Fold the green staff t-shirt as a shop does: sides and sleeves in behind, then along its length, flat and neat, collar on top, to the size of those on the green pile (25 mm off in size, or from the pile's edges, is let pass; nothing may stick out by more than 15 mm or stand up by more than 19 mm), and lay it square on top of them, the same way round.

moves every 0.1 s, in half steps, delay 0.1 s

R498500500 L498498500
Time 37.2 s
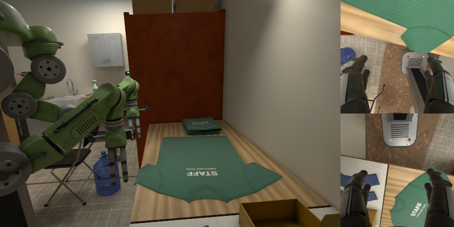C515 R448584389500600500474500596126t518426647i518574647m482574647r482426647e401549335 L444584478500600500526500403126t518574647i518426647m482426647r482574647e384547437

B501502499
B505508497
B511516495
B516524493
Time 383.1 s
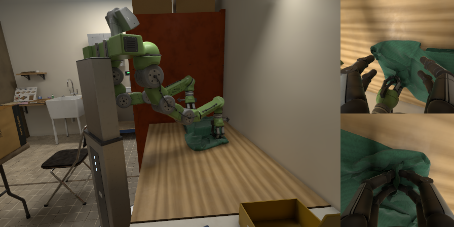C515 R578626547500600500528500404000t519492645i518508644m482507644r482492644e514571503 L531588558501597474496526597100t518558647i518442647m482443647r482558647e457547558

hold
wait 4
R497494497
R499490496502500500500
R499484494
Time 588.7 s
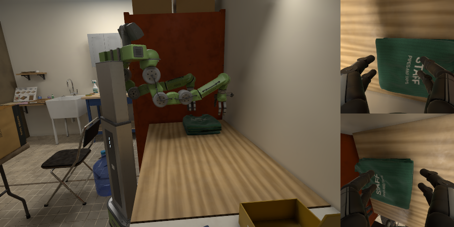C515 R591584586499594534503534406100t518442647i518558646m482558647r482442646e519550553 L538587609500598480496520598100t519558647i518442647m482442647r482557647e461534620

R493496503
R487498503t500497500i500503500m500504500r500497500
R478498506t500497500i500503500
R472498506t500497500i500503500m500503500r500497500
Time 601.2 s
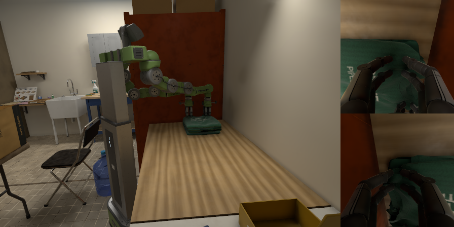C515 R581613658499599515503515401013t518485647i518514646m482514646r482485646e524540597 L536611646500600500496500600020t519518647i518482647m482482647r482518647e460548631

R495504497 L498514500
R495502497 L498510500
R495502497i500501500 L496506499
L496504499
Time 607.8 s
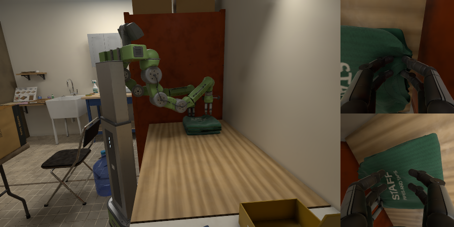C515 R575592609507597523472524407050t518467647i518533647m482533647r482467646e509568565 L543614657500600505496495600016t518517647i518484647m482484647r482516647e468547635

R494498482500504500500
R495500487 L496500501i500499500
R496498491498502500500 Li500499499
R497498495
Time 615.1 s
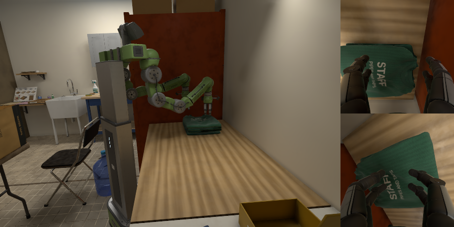C515 R573593607507597522470523407049t518467647i518533647m482533647r482467646e507568564 L530589643500600501497499600122t519569648i518432648m482432648r482567648e455541629

R490498510500498500500t500502500i500498500m500498500r500502500 L498506502t500495498i500503498m500503498r500497498
R489500512500498500500t500503499i500496499m500496499r500504499 L498510502t500497498i500503497m500497497
R489500514500496500500t500506499i500492498m500492498r500508499 L498512502i500502499m500503499r500497499
R486502515t500501500i500498500m500498500r500501500 L496512501t500492500i500507499m500508499r500496499
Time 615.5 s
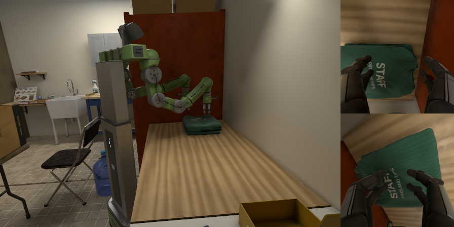C515 R571593609507597522472523407040t518471646i518528646m482528646r482471646e506568565 L530591643500600501497499600109t518563646i518438647m482436647r482564647e455543629

R484502515500496500500t500504500i500493499m500494499r500506500 L498512502t500489500i500506500m500512500r500493500
R484504515t500499501i500501501m500501501r500500501 L498512502i500511500m500512500r500489500
R486504515500496500500t500504499i500494499m500494499r500506499 L498514502t500493500i500512500m500511500r500487500
R486506515500496500500t500501501i500502501m500501501r500499501 L496516501t500496500i500512500m500511500r500487500
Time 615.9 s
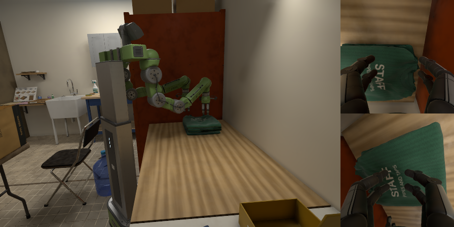C515 R569594612506597522474523406034t518473646i518524646m482525646r482475646e505569566 L530593644500600501497499600091t518553646i518446647m482447647r482555646e455544629

R486506515500496500500t500502500i500497500m500497500r500503500 L498514502t500496500i500512500m500506500r500488500
R486506515t500500501i500502501m500501501r500499501 L498512502t500494500i500511500m500509500r500489500
R487504514500496500500t500502500i500496500m500497500r500503500 L498512502t500493500i500506500m500507500r500493500
R485504513t500507498i500490497m500491497r500510497 L496514501t500492500i500508500m500512500r500491500
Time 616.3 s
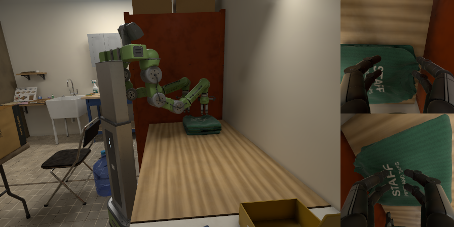C515 R567595616505597522476523406032t518475646i518523646m482523646r482476646e504570567 L530597644500600501497499600071t518547646i518460647m482457647r482541646e455546629

R485506513500496500500t500504500i500498500m500498500r500503500 L498514502t500492500i500507500m500512500r500493500
R487508514500496500500t500504499i500496499m500496499r500505499 L498514502t500490500i500512500m500512500r500489500
R487508514500496500500t500499501i500503502m500502502r500498502 L498514502t500488500i500512500m500511500r500488500
R487506514t500501500i500499500m500500501r500501500 L498514502t500488500i500506500m500505500r500490500
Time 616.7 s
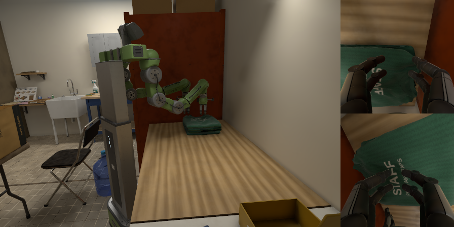C515 R565597618504597522479523405021t518480646i518518645m482518645r482482645e503571568 L530600644500600501497499600052t518536647i518469647m482470647r482531647e455548629

R487508512500496500500t500504499i500494499m500495499r500506499 L498512502t500488500i500505500m500505500r500495500
R487510512498496500500t500499500i500500501m500500501r500501500 L498512502t500490500i500505500m500505500r500495500
R485510513t500503499i500494498m500494498r500506498 L498514502t500494500i500505500m500505500r500495500
R484510515500496500500t500499501i500502501m500501501r500498501 L498514500t500495500i500505500m500505500
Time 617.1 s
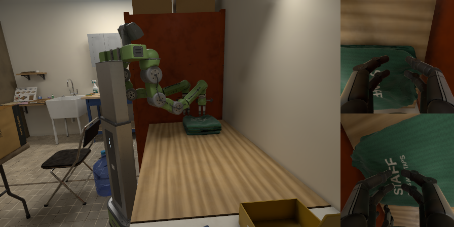C515 R562600621504598521481522404018t518481645i518516646m482517646r482485645e502572569 L530603645500600501497499600030t518522647i518476647m482477647r482523647e455549629

R487512514500496500500t500501500i500497499m500497499r500502500 L498514500t500495500i500505500m500505500r500495500
R487514512t500506498i500490497m500490497r500510497 L498514500t500495500i500505500m500505500r500495500
R488514510500496500500t500503501i500500501m500499501r500500501 L498514502t500495500i500505500m500505500r500495500
R490514508 L498512502t500495500i500505500m500505500r500495500
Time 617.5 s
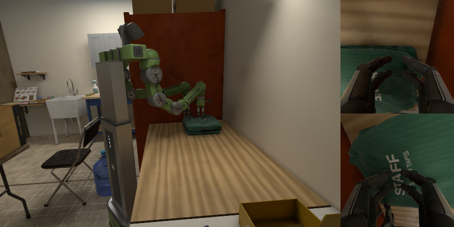C515 R560603624503598521484522404007t518486645i518509644m482510644r482490644e501573569 L530607645500600501497499600017t518516647i518482647m482483647r482517647e455551629

R492516507498496500500t500499501i500501501m500501501r500499501 L498512500i500505500m500505500r500495500
R495516505t500505498i500491497m500491497r500509497 L496514499t500495498i500508497m500507497r500493497
R493518503500498500500t500502500i500499500m500498500r500501500 L496514499t500499500i500502500m500502500r500498500
R496516499t500504499i500496499m500495499r500504499 L496512499i500501500
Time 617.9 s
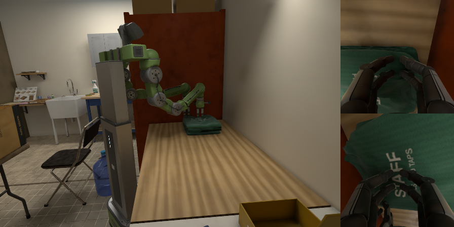C515 R559607625503598521486521403004t518488645i518508644m482508644r482492644e500575570 L530610645500600501497499600006t518511645i518489645m482489645r482510645e454552629

R497518497t500498501i500506502m500506502r500494502 L498512500
R498516500t500498501 L498510500
R498514500r500495502 L498508500
R498512500m500503501 L498508500
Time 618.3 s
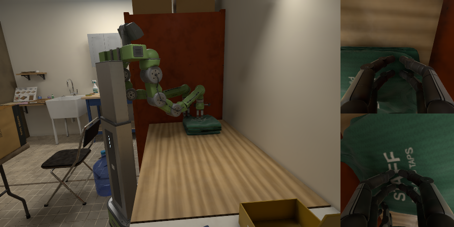C515 R559610625503598521486521403009t518486646i518512646m482512646r482488646e499576569 L530612645500600501497499600008t518512646i518488646m482488646r482512646e454553629

R498512500 L496508499
R498510500 L496506499
R498508500
Ri500501501 L498504502
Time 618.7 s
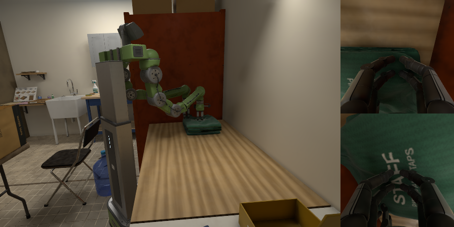C515 R559613625503598521486521403011t518486647i518513646m482513646r482486647e499577569 L530613645500600501497499600008t518512646i518488646m482489646r482511646e454554629

R498504500m500502501 L498506502r500501501
Ri500502501 Lr500502501
Rm500503501 L496504499m500498501
hold
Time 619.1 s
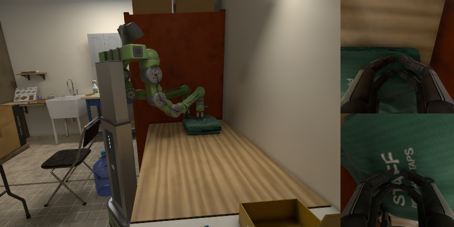C515 R559613625503598521486521403011t518486647i518513646m482513646r482486647e499577569 L530613645501600501497499600008t518512646i518488646m482489646r482511646e454554629

Ri500503501
Rm500504501
hold
Ri500503501m500504502
Lr500503501
Rm500504502
Ri500503501 Lm500497501
hold
Rm500505502
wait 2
Ri500503502r500499500 L496502501m500497502r500503502
R498500500i500504502 Lt500501500i500499500m500496502r500504502
R498498500m500505501 L496498499r500505502
R498496500i500504501m500506501 L498494500t500503500i500498500m500494501r500506501
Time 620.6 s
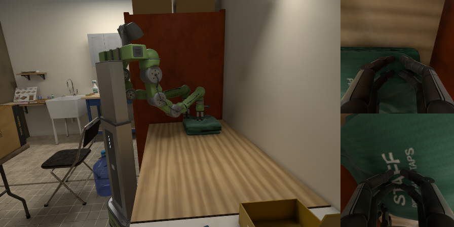C515 R559612626503598521486521403013t518486647i518514647m482514647r482486647e499577569 L530613645500600501497499600009t518512646i518488646m482488647r482512647e454554629

R496494499 L498490500t500502500r500506501
R496492499t500499500i500504500m500505501r500499500 L496486499t500502500i500497500m500494500r500506500
R498490500 L496480499t500502500i500497500m500495500r500506500
R498486500t500498500i500503500m500504500r500498500 L496478499t500503500i500497500r500505500
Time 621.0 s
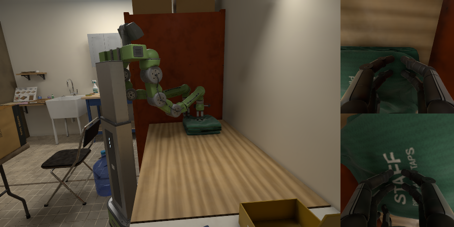C515 R559611626502598521486521403016t518485647i518517647m482518647r482485647e499576569 L530610645500600501497499600014t518515646i518485646m482482647r482518647e454553629

R498482500i500502500m500502500 L498476500t500504500i500496500m500499499r500502499
R498482502t500498500i500500499r500498500 L498476500r500500499
R498482502i500499499m500498499 L496474499498500498500t500506500i500494500m500497499r500502499
R498480502t500497500i500500499m500499499r500497500 L494474499499500494500t500503500i500497500m500498500r500501500
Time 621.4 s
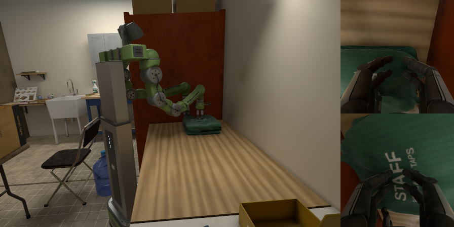C515 R559608626503598521486521403019t518483647i518518647m482520647r482483647e500575570 L530605645501600500497500600022t518519646i518481646m482480646r482520646e454550629

R497480503i500501500 L492474498500500492500t500508500i500492500m500493500r500507500
R497480503500498500500t500497500i500502500m500501500r500497500 L492474498500500492500t500503500i500497500m500497500r500503500
R498480502t500495500i500505500m500505500r500494500 L490476498500500492500t500507500i500492500m500492500r500508500
R498480502500496498500t500498500i500503500m500503500r500497500 L488478497502500492500t500502500i500497500m500497500r500503500
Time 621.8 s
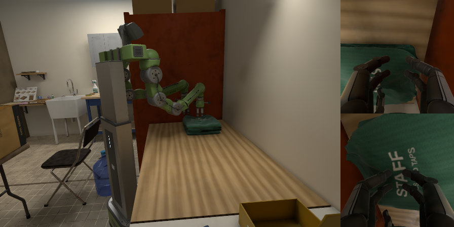C515 R559604626502598521487521403024t518480647i518520647m482520647r482480647e501573570 L529600644507600500497500600034t518525647i518475646m482475647r482525646e450551629

R497482503t500493500i500507500m500507500r500493500 L489478496502500492500t500507500i500492500m500493500r500507500
R497482503500496500500t500498500i500503500m500502500r500498500 L489478496500500492500t500502500i500497500m500498500r500502500
R498482502502496500500t500493500i500507500m500507500r500493500 L487480495500500492500t500507500i500493500m500493500r500507500
R498482502502496500500t500498500i500502500m500502500r500498500 L487482495500500490500t500502500i500498500m500497500r500503500
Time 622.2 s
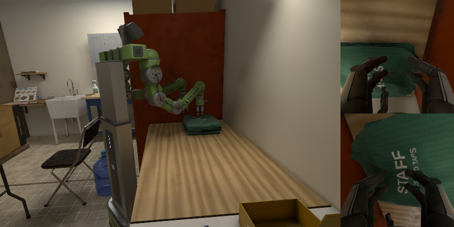C515 R559601627502598522490522403035t518474647i518525647m482525647r482475647e502572571 L527596644513599501497500600046t518531647i518469647m482470647r482530647e445552628

R497482503500496500500t500493500i500507500m500507500r500493500 L485484495500500490500t500507500i500493500m500492500r500508500
R497482503500496500500t500498500i500502500m500502500r500498500 L485484495500500492500t500502500i500498500m500497500r500502500
R497482503t500493500i500507500m500507500r500493500 L484488497500500492500t500507500i500493500m500493500r500507500
R498482502502496500500t500498500i500502500m500502500r500498500 L486490497500500492500t500502500i500497500m500498500r500502500
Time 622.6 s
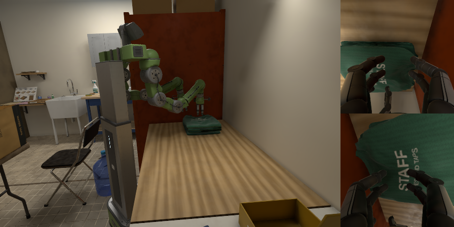C515 R559597628501597522492522403047t518468647i518531647m482531647r482469647e503570572 L524593643521598501496500600058t518537647i518463647m482463647r482537647e440554627

R497484503t500493500i500507500m500507500r500493500 L487490495500500490500t500507500i500492500m500493500r500508500
R499484504500496498500t500499500i500502500m500503500r500498500 L485490495500500490500t500502500i500497500m500498500r500502500
R497484503500496498500t500493500i500508500m500508500r500492500 L485490495500500490500t500507500i500493500m500493500r500507500
R498484502500496500500t500498500i500503500m500503500r500497500 L483490494501500488500t500502500i500498500m500497500r500502500
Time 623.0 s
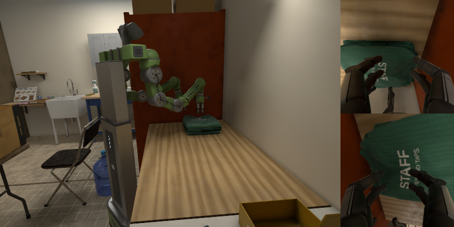C515 R559594629501597523495523403055t518464647i518535647m482536647r482465647e503568573 L522591642527596501496500600067t518541647i518459647m482459647r482541647e434556626

R497484503500496500500t500493500i500508500m500507500r500492500 L483490494501500488500t500507500i500493500m500492500r500508500
R497484503502496500500t500498500i500502500m500502500r500498500 L483492494500500490500t500502500i500498500m500497500r500503500
R497486503502496500500t500493500i500507500m500507500r500493500 L483492494500500490500t500507500i500493500m500493500r500507500
R499484504t500498500i500502500m500503500r500498500 L480492496501500488500t500502500i500497500m500498500r500502500
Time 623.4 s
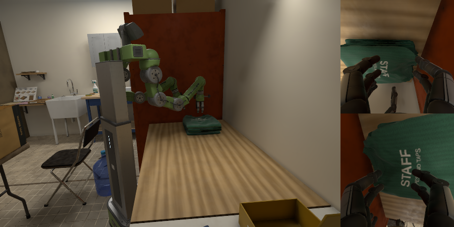C515 R559591629500597524498523403066t518459647i518541647m482541647r482459647e504566573 L519589641535594501496500600077t518547647i518454647m482453647r482547647e427559625

R497484503500496498500t500493500i500508500m500508500r500492500 L481492494501500488500t500507500i500492500m500493500r500507500
R495486503500496500500t500498500i500503500m500503500r500497500 L479494493500500490500t500502500i500498500m500498500r500502500
R495488503500496500500t500493500i500508500m500507500r500492500 L481496494500500490500t500507500i500493500m500493500r500507500
R499488504t500498500i500503500m500503500r500497500 L483498494502500490500t500501500i500499500m500499500r500502500
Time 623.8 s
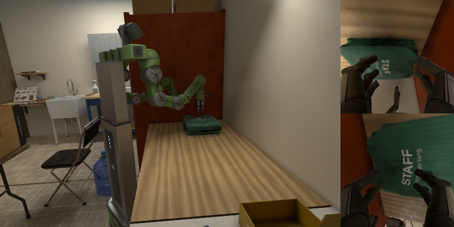C515 R559588630500597524500524403077t518453647i518547647m482547647r482453647e505564574 L516588640543590501496500600088t518552647i518448647m482448647r482552647e420562623

R500492502502496500500t500492500i500508500m500508500r500492500 L485498495502500492500t500506500i500493500m500493500r500507500
R498492502t500498500i500502500m500503500r500498500 L485496495499500494500t500501500i500499500m500499500r500501500
R498492502t500493500i500507500m500507500r500493500 L486498497499500494500t500506500i500494500m500493500r500506500
R498492502500498500500t500499500i500502500m500501500r500498500 L489498496501500494500t500501500i500499500m500499500r500501500
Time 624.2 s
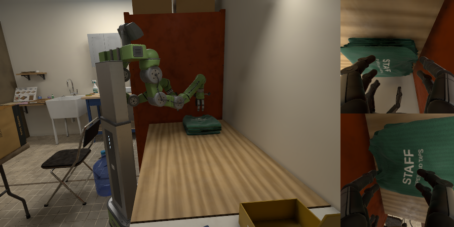C515 R559587631499597524502524403089t518448647i518552647m482553647r482448647e505563574 L513587639547588502496500600097t518556647i518444647m482444647r482556647e415564622

R498494502t500493500i500507500m500507500r500493500 L491500496501500496500t500507500i500493500m500493500r500507500
R498494502t500499500i500501500m500501500r500499500 L493500496501500496500t500501500i500498500m500499500r500502500
Rt500493500i500506500m500507500r500494500e491480494 L494500499t500507500i500493500m500493500r500507500
Rt500489499i500510499m500510499r500490499 Lt500507500i500490499m500490499r500510499
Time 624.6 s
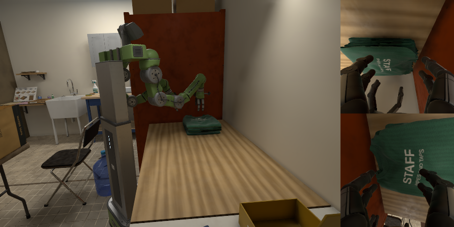C515 R559586631499597524503524403098t518443647i518557647m482557647r482443647e505561575 L512587639550587502496499600106t518561647i518439647m482439647r482561647e413565621

Rt500485500i500516500m500516500r500484500 L496500499t500512500i500487500m500487500r500513500
Rt500486499i500514499m500514499r500486499
Rt500492500i500508500m500508500 Lt500506500
hold
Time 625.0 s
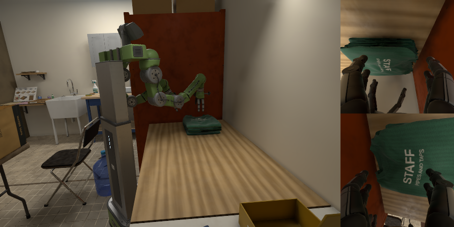C515 R559586631499597524503524403126t518426646i518573646m482574646r482427647e505561574 L512588639550587502496499600126t519573647i518426647m482426647r482574647e412565621

Rr500499500
Rt500501500
hold
R498498498 L498500498
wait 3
R500498498
R505498495
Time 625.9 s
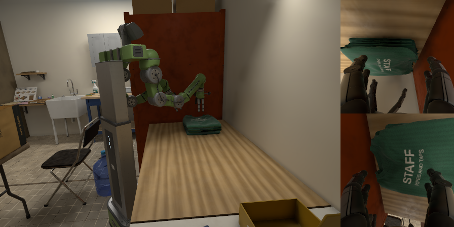C515 R559586631499597524503524403126t518426647i518574647m482574647r482426646e505561574 L512588638550587502496499600126t519574647i518426647m482426647r482574647e412565621

R514496493
R522494492
R528490492
R529490490
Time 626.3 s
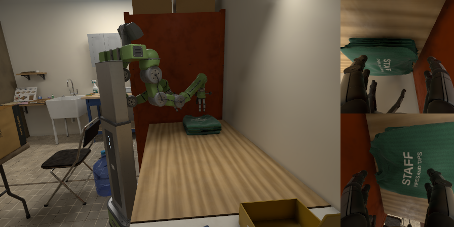C515 R563586630499597524503524403126t518426647i518574647m482574647r482426646e508559574 L512588638550587502496499600126t519574647i518426647m482426647r482574647e412565621

R529492488
R531492488
R531490490500500498500
R529490490
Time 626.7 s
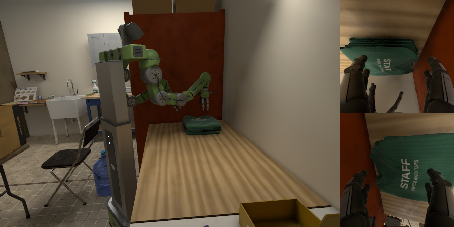C515 R570584628499597524503524403126t518426647i518574647m482574647r482426646e513557575 L512588638550587502496499600126t519574647i518426647m482426647r482574647e412565621

R527492489 L498498500
R524492491
R518494492
R510496494
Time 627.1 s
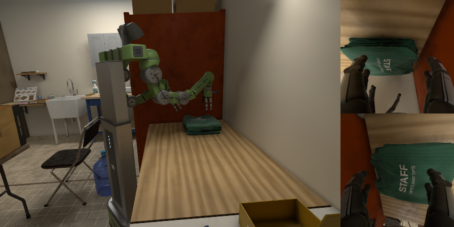C515 R576583626499597524503524403126t518426647i518574647m482574647r482426646e516554574 L512588638550587502496499600126t519574647i518426647m482426647r482574647e412565621

R502496498
hold
hold
hold
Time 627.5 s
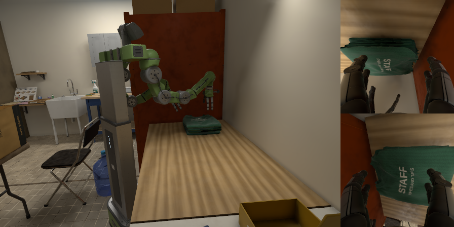C515 R577583626499597524503524403126t518426647i518574647m482574647r482426646e517554574 L512588638550587502496499600126t519574647i518426647m482426647r482574647e412565621

R497498495
R497496493 L496498499
R497494487 L495494497
R496490481502500500500 L491492496
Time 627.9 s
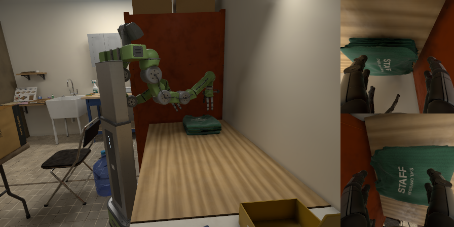C515 R576582624499597524503524403126t518426647i518574647m482574647r482426646e517554574 L512587638550587502496499600126t519574647i518426647m482426647r482574647e412565621

R496486472504500501500 L489490496498500498500
R495484466 L489488496e496506499
R493482464504500499500 L487486495e498508500
R494484462 L485486495e498506500
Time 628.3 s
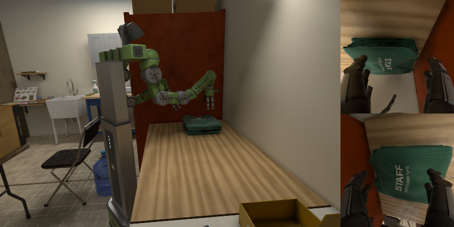C515 R576579618499596527503527404126t518426647i518574647m482574647r482426646e515554569 L510585637551586502496500600126t519574647i518426647m482426647r482574647e411566621

R495482458504500501500e497498487 L485486495e496506499
R494482460504500501500 L484486497500500498500e496504499
R494482460504500501500 L485488495
R495480458504500501500 L485486495
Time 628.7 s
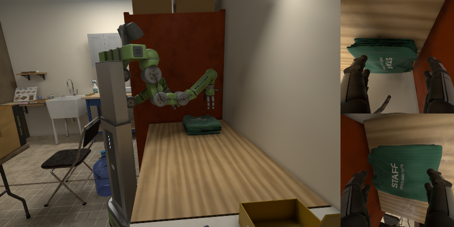C515 R575576610500595530503530405126t518426647i518574647m482574647r482426646e513554564 L507582637551586502496500600126t519574647i518426647m482426647r482574647e409567621

R495482458504500501500 L485486495
R494482460504500501500 L485486495
R494482460 L485486495500500498500
R494482460504500501500 L484484497e496504499
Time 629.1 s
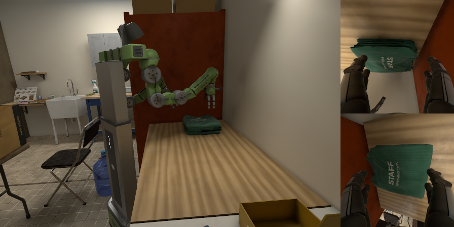C515 R574572601499594533503533406126t518426647i518574647m482574647r482426646e510550559 L504580635552585502496500600126t519574647i518426647m482426647r482574647e407566620

R494482460e495492487 L484486497e500508500
R494482462504498501500 L487486495
R494482462504498501500 L487488495
R495486464 L487488495
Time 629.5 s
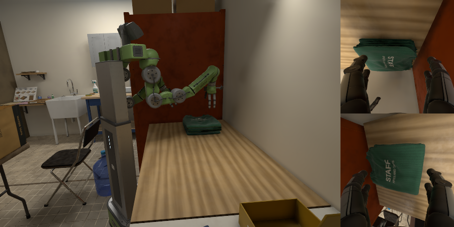C515 R573569593499593536504536407126t518426647i518574647m482574647r482426646e508547554 L502577635552585502496500600126t519574647i518426647m482426647r482574647e406567620

R496488472502500500500 L487490495500500498500
R496488479 L491492496
R495492485502500500500 L492494498
R496494491
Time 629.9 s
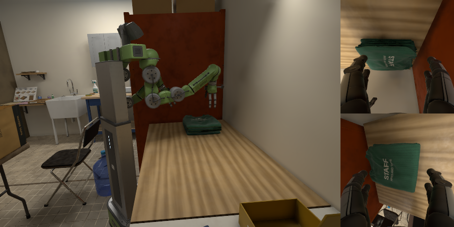C515 R573567588499593538503538407126t518426647i518574647m482574647r482426646e506544551 L500575634553585502496500600126t519574647i518426647m482426647r482574647e405566620

hold
hold
R498498500
hold
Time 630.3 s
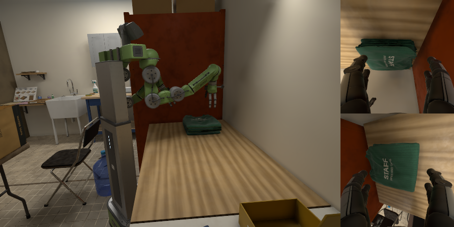C515 R573567588499593538503538407126t518426647i518574647m482574647r482426646e506544551 L500575634553585502496500600126t519574647i518426647m482426647r482574647e405566620

hold
hold
hold
hold
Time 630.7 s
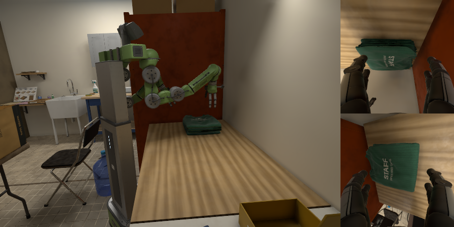C515 R573567588499593538503538407126t518426647i518574647m482574647r482426646e506544551 L500575634553585502496500600126t519574647i518426647m482426647r482574647e405566620

hold
hold
hold
hold
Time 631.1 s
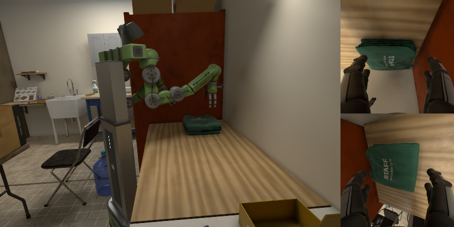C515 R573567588499593538503538407126t518426647i518574647m482574647r482426646e506544551 L500575634553585502496500600126t519574647i518426647m482426647r482574647e405566620

done
